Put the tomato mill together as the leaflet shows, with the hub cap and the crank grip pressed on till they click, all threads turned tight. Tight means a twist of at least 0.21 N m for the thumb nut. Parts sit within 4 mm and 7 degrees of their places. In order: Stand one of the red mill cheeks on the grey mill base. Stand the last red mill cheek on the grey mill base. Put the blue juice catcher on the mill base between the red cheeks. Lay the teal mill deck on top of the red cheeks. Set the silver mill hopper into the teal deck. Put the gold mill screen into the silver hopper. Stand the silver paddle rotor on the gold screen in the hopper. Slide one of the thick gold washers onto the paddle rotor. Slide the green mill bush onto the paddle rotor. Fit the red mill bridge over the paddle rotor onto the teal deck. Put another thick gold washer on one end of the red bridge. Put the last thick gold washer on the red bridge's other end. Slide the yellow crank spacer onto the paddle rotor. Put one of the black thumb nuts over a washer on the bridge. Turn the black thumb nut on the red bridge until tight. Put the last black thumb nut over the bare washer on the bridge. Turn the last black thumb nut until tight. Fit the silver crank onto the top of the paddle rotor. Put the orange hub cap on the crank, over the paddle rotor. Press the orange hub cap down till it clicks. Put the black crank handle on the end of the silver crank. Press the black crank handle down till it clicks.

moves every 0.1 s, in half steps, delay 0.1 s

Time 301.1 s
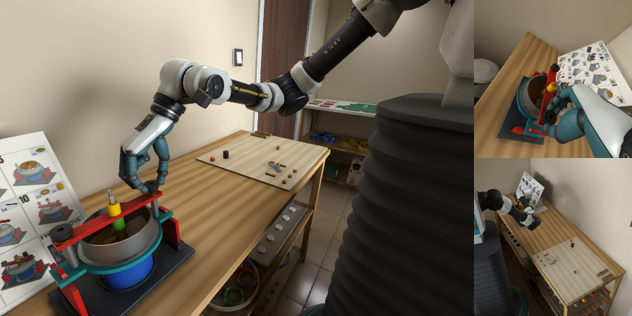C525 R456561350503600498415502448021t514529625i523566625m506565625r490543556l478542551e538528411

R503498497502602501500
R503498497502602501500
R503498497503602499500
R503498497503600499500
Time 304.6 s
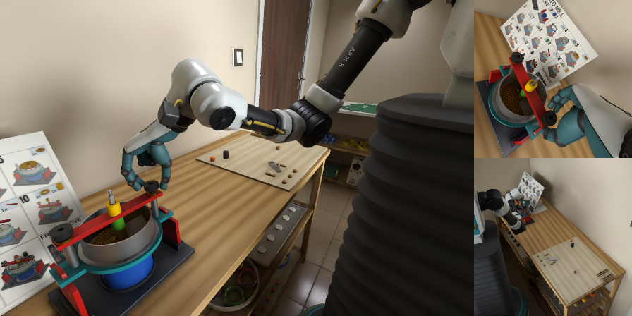C525 R456561350501600501401501488035t515522625i524572625m507572625r490541566l478539560e542536398

R501496498498400499500
R501496498498404499500
R501496498498408499500
R501496498498408499500
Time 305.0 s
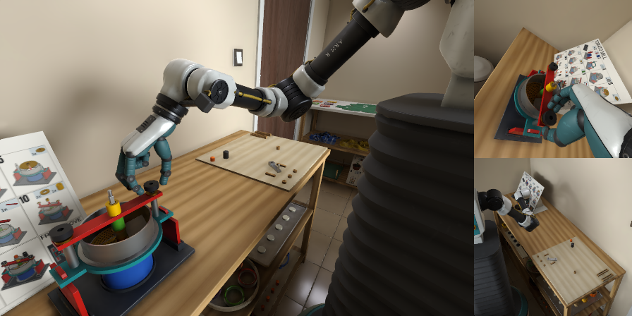C525 R456561349500600501433501426035t515522625i524572625m507572625r490541566l478539560e534524414

R501496498498410499500
R501496498498408499500
R501496498501406498500
R501496498500404500500
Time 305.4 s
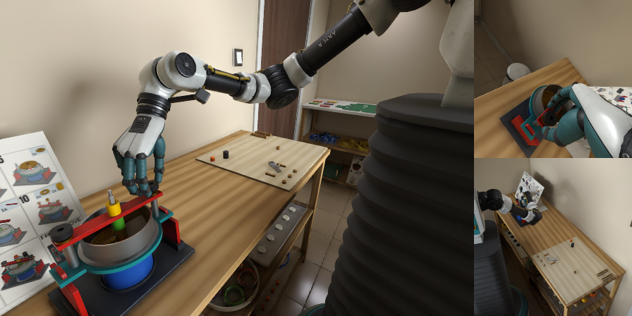C525 R456561349500600500492500400035t515522625i524572625m507572625r490541566l478539560e524519407

R503496499500410500500
R503496499500424500500
R505494498501450498500
R505494498501472498500
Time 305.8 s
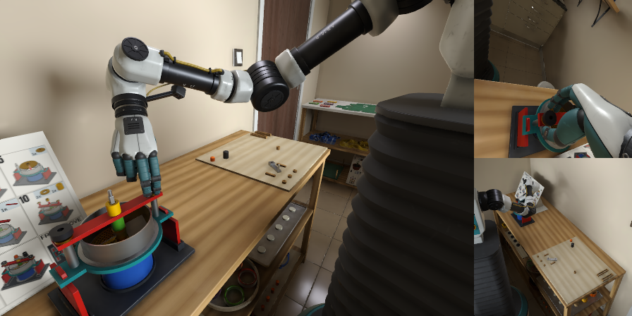C525 R455561349499600500549500413035t515522625i524572625m507572625r490541566l478539560e516516390

hold
hold
hold
hold
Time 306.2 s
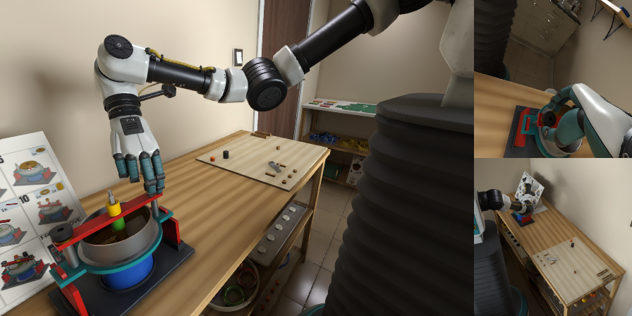C525 R456561349500600500555500416035t515522625i524572625m507572625r490541566l478539560e515515388

R502498501t500506500i500496500m500495500
R501498503499500502500
Rt500506500i500496500m500495500
R504496502t500500499i500496500m500495500
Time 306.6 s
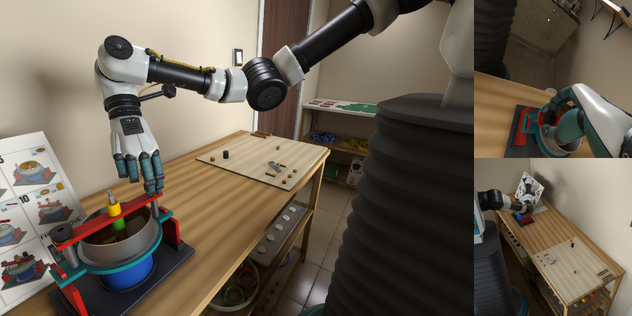C525 R455561349500600500555500416026t515527625i524568625m507567625r490541566l478539560e515515389

Ri500496500m500495500
Rt500499500i500496500m500495500
Rt500502500i499500500m500499499
R504496502502502501500t501508499i499499500m499498499r500500499l501500499
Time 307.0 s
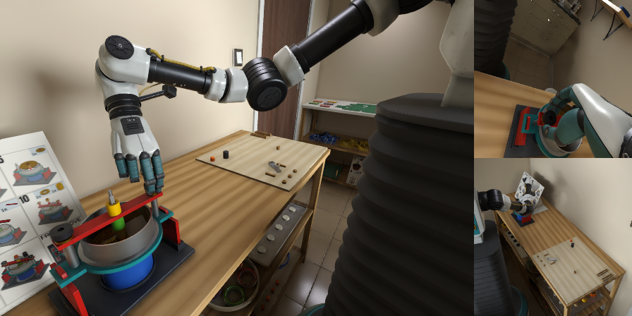C525 R455561349499600500555500416024t515525624i523566625m507564625r490541566l478539560e515516389

R504496502500508500500t501512497i499497499m499496498r500500497l501500497
R502496501500516500500
R502498501500540500500t501511498i500494499m500494498r500500497l501500497
R503498499500566500500i500493498m500493498r500500497l500500498
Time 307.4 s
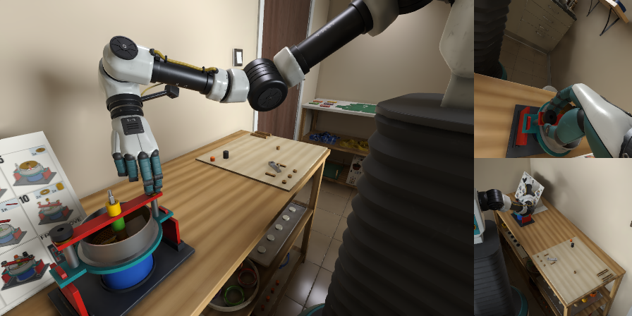C525 R455561349500600500537500407022t514528624i524565626m506564625r490541562l479539556e517517394

R504496502499584502500l500500498
R504496502499594502500t502513497i499493498r500500497l500500498
R502498501499596502500t502514496m500493497l500501498
R503498499500594500500r500501497l500501498
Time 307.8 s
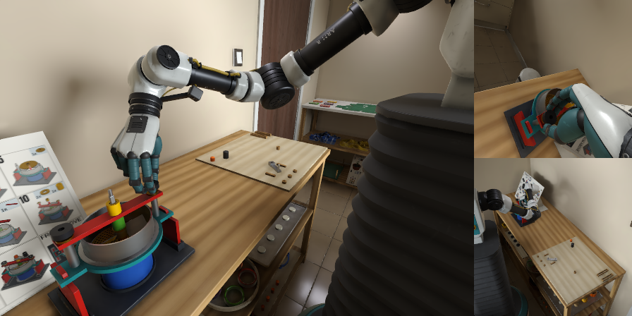C525 R455561350500600501480501402021t514528624i524565625m506564625r491540560l479540554e527519412

R503496497500592500500l500501498
R502496496499592502500
R501498498499594502500r499501498l500501498
R501496498499598502500
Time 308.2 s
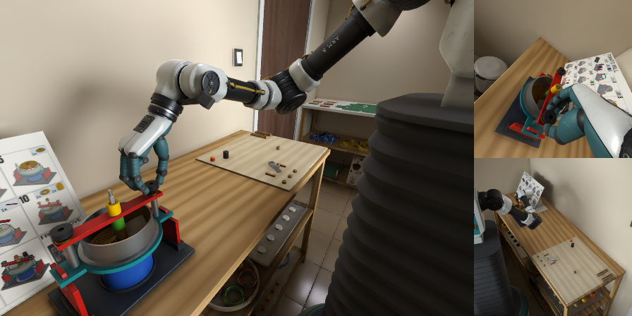C525 R455561350500600500419500441021t514528624i524565625m507564625r490542557l478541551e537527413

R503496499500600500500
R501496498502602501500
R501496498503602499500
R503496497503602499500
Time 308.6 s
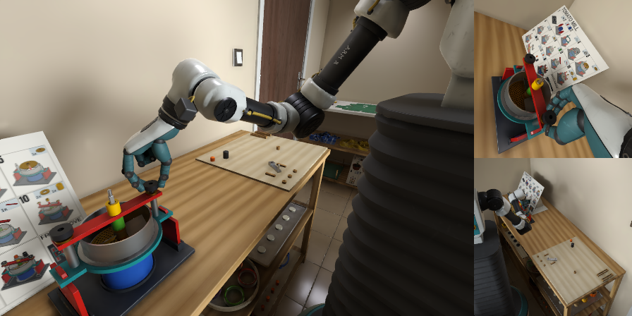C525 R455561350500600500400500501021t514528624i524565625m507564625r490542556l478542551e544538392

R503496497502600501500
R503496499502600501500
R503496499501596498500
R503496499501588498500
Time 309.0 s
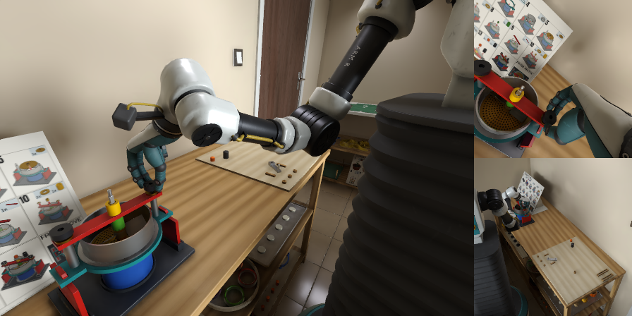C525 R455561350500600499424501565021t514528624i524565625m507564625r490542556l478542551e542538371

R503496497503566499500t503514496r500501500
R503496499502540501500t503513496
R503496499500518500500t502506499i499497499m500497499
Rt499500500i500501500m500501500r500499500
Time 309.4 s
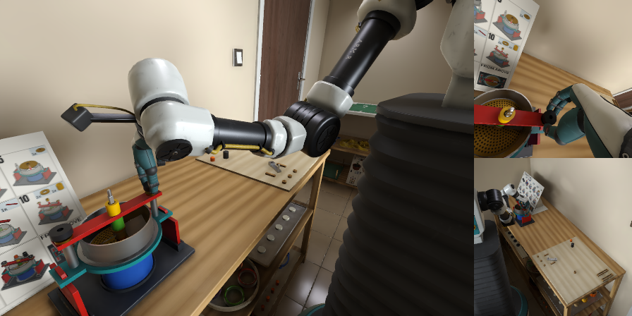C525 R455561350500600500450500587022t514528624i524565625m507564625r490543556l478542551e538534363

R503496499500496500500t500498500i500503500m500503500
R503496499500490500500t500496500i500504500m500504500
R503496499500470500500t500494500i500506500m500507500r500499502l500499502
R503496499500444500500t501496500i500504500r500499504l500499503
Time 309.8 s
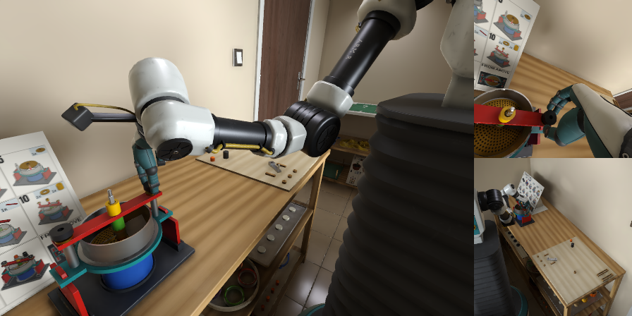C525 R455561350501600500438500578033t514522624i524571625m507570625r490541557l478541552e539535365

R504498502500422500500m500503500l500500505
R504496502500408500500r500499506l500500504
R502496501500402500500
R503496499500400500500r500500504l500500502
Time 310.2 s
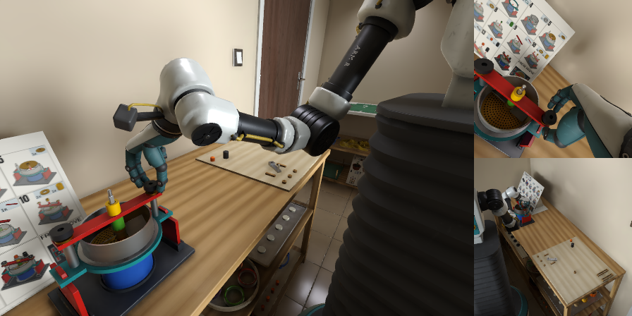C525 R455561350501600501405501532035t515521624i524572625m507572625r490540563l478541556e544539380

R501496498500400500500r500500502
R501496498498398499500r500500502
R503498499498400499500l501498502
R503498499498400499500l501498502
